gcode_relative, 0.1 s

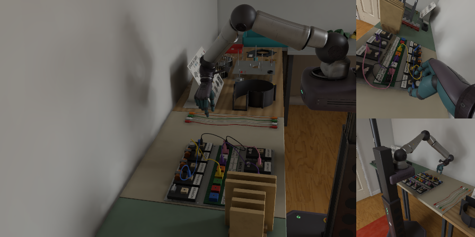R 537 -36 185, -19 4 -98, 25 97 -1, 26, tips 15 20 124, 15 77 126, 7 44 75, -10 40 66, -21 39 60. Base. Camera 279 1360 885, 25 -85 -46, -97 -25 -6

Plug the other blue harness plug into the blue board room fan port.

G91 G1 X10.4 Y3.6 Z-16.1 A-0.8 B-1.5 C-9.4 S15.3
M100 (index) 0.0 -0.9 -0.5
